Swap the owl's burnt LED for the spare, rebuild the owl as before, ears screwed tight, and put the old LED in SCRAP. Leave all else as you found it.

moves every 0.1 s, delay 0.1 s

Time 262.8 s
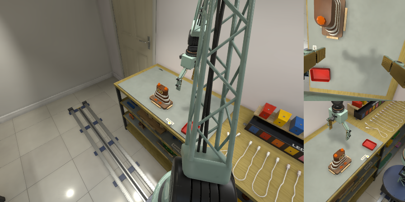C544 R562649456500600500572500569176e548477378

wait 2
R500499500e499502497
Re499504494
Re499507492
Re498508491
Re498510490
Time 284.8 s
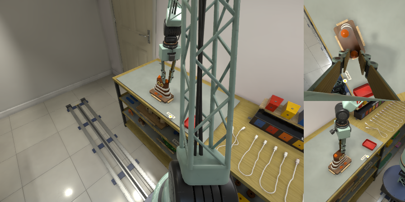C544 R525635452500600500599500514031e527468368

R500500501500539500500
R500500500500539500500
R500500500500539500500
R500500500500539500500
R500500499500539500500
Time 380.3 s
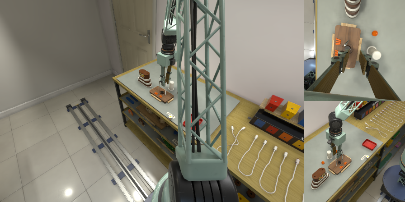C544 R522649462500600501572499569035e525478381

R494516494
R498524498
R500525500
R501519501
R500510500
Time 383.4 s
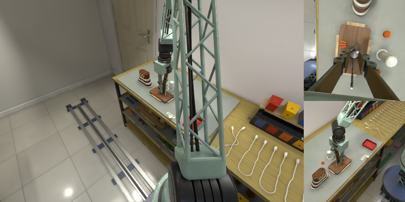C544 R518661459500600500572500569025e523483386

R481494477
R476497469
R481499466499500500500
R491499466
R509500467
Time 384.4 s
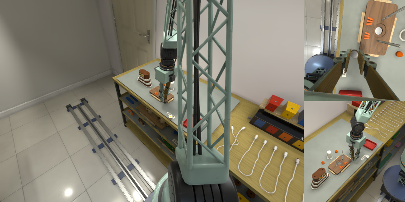C544 R524657424499600501572500569025e528468368

R539500464
R539500464
R539500464
R538500464
R538500464
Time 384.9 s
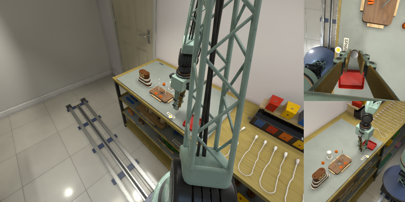C544 R543657406498600501572501569025e540464361

R538501465
R534502468
R528503474
R519504483
R511505490
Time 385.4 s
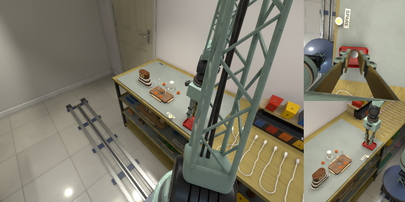C544 R562658389498600501572500569025e554461354

R505503496
hold
hold
hold
R500505501
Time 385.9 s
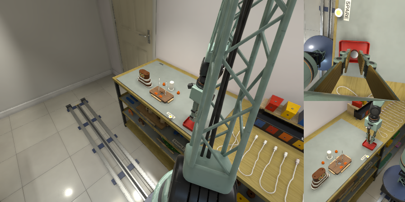C544 R565659386500600500572500569025e555461354

R500510501
R500516500
R500518499
R500515500
R500509500
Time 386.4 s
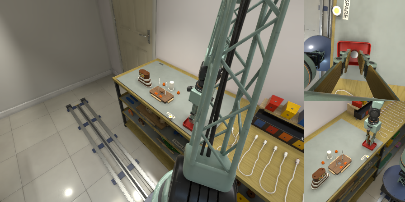C544 R565666386500600499572501569025e557466361

R500503500
hold
hold
R500501500500500500514
hold
hold
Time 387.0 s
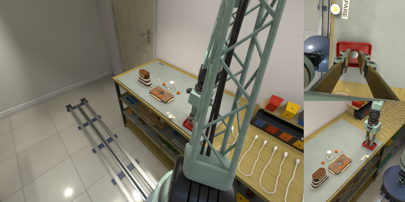C544 R565668386500600500572500569025e558468364

hold
hold
hold
R500497500
R500492500
R500487499
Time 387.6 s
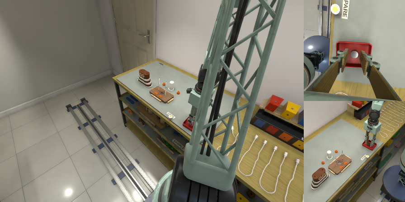C544 R565667386500600500572500569040e558467362

R500482500
R496483502
R488489504
R478496507500500500504
R467499510
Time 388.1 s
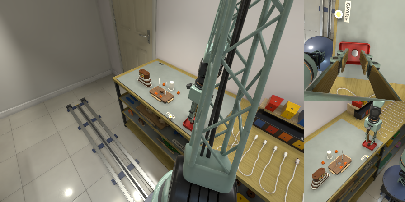C544 R563660387500600500572500569040e554462356

R459500513
R454500515
R454500515
R458500513
R466502510
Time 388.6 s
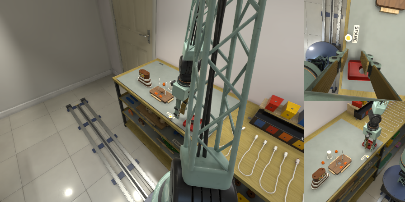C544 R541659394502600500572499569044e537462359

R477505507
R488508504
R496510501
R499508500
hold
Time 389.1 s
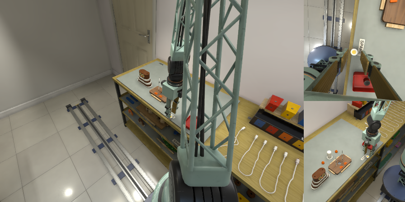C544 R530663397501600500572500569044e530465364

hold
hold
hold
R500505500
R500510500
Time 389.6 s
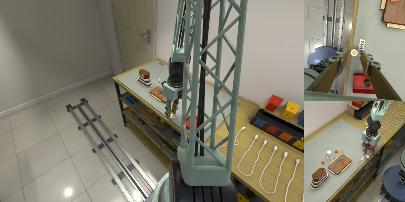C544 R530663397500600500572500569044e530465364

R500513500
R500511500
R500507500
hold
hold
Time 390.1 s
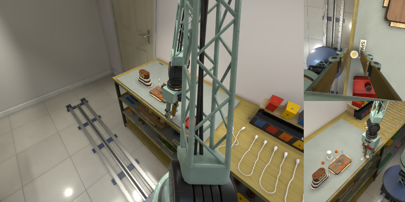C544 R530669397500600500572500569044e530469370

R500499500500499500476
hold
hold
hold
hold
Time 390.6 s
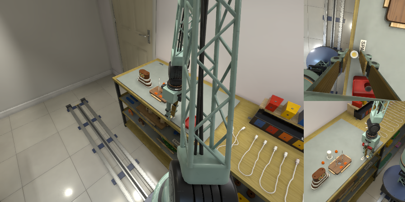C544 R530669397500600500572500570029e530469370

hold
hold
R500500500500500500492
hold
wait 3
R500495500
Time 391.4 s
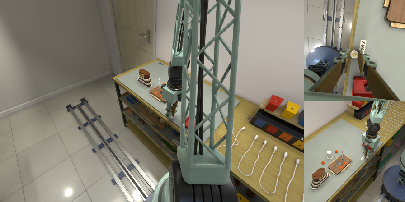C544 R530669397500600500572500570025e530469370

R500489500
R499482500
R498478504
R493479514
R487485525
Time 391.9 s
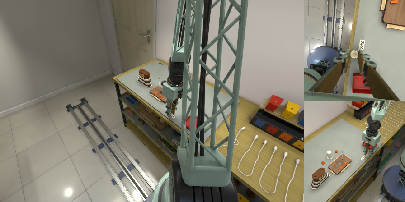C544 R529660398500600500572500570025e529463361

R480492536
R477495543
R475498547
R474499547
R474501547
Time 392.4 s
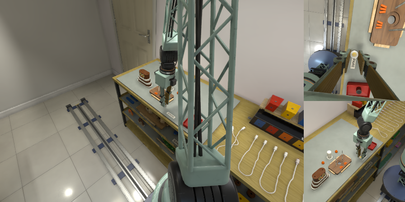C544 R517656420501600498572501570025e521468368

R476501546
R482501546
R491501544
R507501542
R520502539
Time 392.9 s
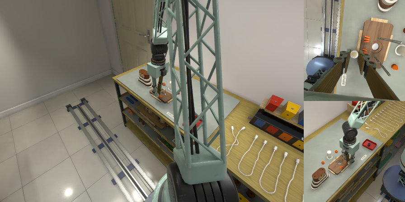C544 R508656444501600498572501570025e517477379

R525507534
R522512527
R514514516
R506512506
R502507501
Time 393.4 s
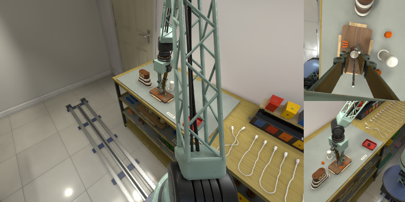C544 R518661459499600498572502570025e523484387

hold
hold
hold
R500502499
R501505499
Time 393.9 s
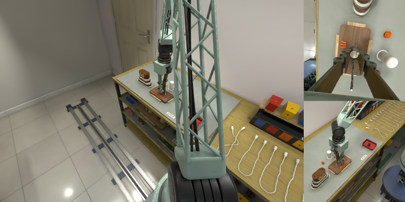C544 R518662459500600500572500570025e523484387

R501507500
R500507500
R500506500
R500505500
R500503500
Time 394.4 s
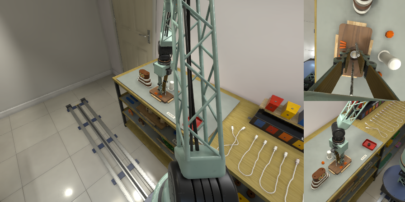C544 R518666459500600500572500570025e523486389

hold
hold
R500500500500500500510
R500500500500500500509
hold
hold
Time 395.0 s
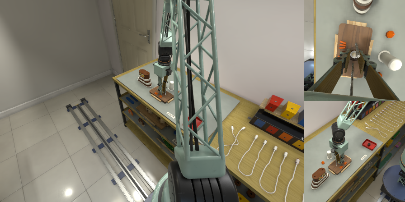C544 R518666459500600500572500570035e523486390

hold
hold
R500498500
R500493500
R501485501
R503476502
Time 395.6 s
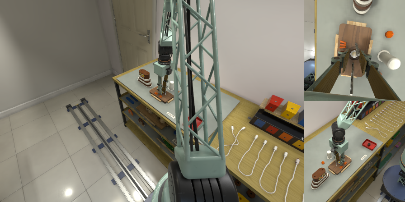C544 R518664459500600500572500570034e523485389

R508472508
R516473516
R525481524499500500521
R532490530
R532497531
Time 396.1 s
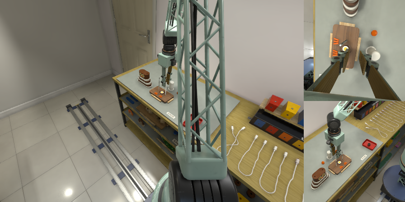C544 R529651469500600499572501570040e529483386

R529500528
R522501520
R514502513
R507501507
hold
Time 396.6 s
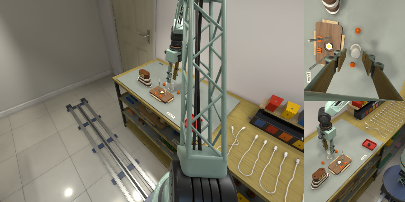C544 R538651479499600499572502570055e535488391

hold
hold
hold
R500505500
R500512500
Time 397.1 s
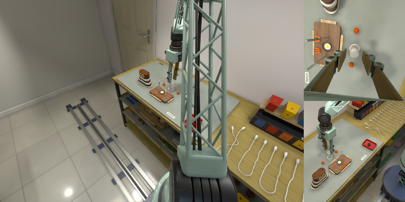C544 R539651479500600500572500570055e535488391

R500522500
R500527500
R500523500501500500500
R500515499
R500506499
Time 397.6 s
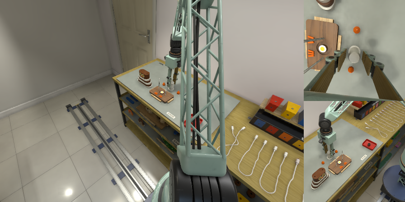C544 R539663479500600500572500570055e535493396

hold
hold
R500499501500500500476
hold
hold
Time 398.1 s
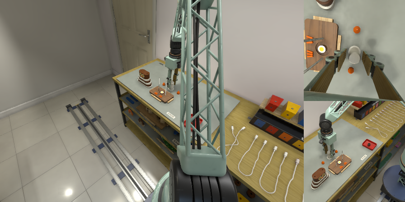C544 R539663479500600500572500570050e535494397

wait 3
R500500500500500500494
hold
hold
R500495500
R500487500
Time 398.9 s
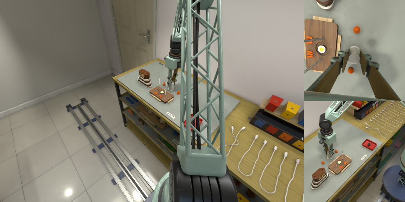C544 R539663479500600500572500570036e535494397

R500475500
R499467499
R494465494
R487468487
R475478477
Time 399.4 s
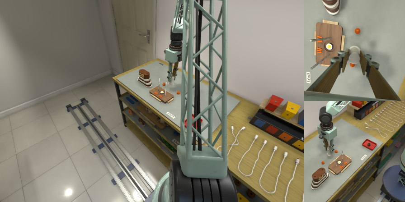C544 R537648477500600501572500570036e534486390

R466489469
R464503467
R467513470
R477525479
R487530488
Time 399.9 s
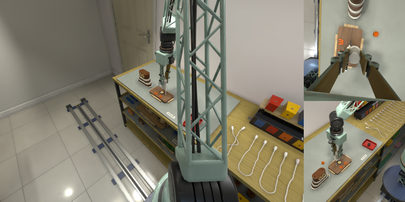C544 R519649461501600501572498570036e524477380

R495526495
R499516498
R500506500
hold
hold
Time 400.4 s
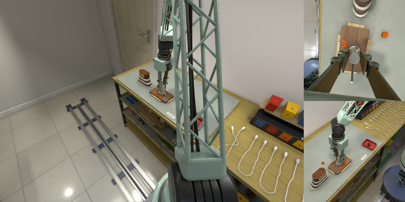C544 R518657459500600500572500570036e523481384

hold
R500502500
R501504500
R501505500
R500504500
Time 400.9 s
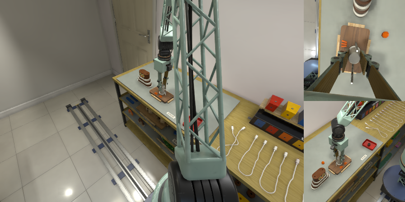C544 R518658459500600500572500570036e523482385

hold
R500501500
hold
hold
R500500500500500500519
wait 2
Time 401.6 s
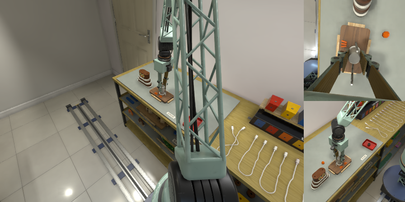C544 R518659459500600500572500570037e523482385

hold
hold
hold
R498500502500500500520
R495498505
